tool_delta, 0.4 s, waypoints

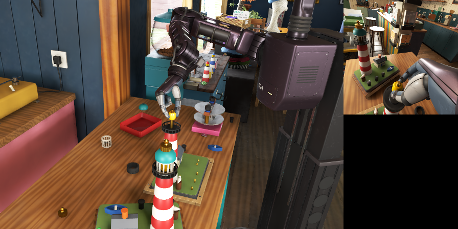R 21 399 821, 24 87 -44, -88 0 -48, 6, tips 14 27 104, 13 54 105, 5 38 53, -9 36 47, -18 35 43. Base. Camera 652, 2 44 90, 100 -5 0

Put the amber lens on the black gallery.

R485500526500500500494t501513496i502486496m500499502r500500500l500500500 B500500500
